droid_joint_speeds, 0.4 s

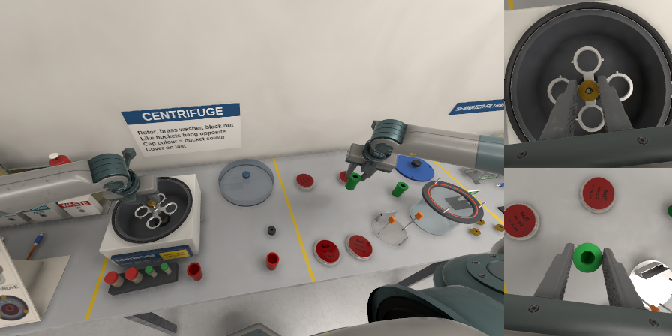R joints 46 83 -62 121 -123 77 83, 490 -546 184, 27 -23 -93, -66 -75 0, 41. L joints 81 41 -100 112 57 -71 -107, 629 178 157, 35 -4 -94, -10 -99 0, 29. Torso joints 871. Base. Head -18 46. Camera 132 -27 747, 66 -21 -72, -31 -95 0

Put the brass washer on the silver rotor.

[0.00, 0.00, 0.00, 0.00, 0.00, 0.00, 0.00, 0.76, -0.05, -0.01, -0.01, -0.03, -0.05, 0.03, 0.01, 1.00, 0.000, 0.000, 0.000, 0.000, 0.00, 0.00]
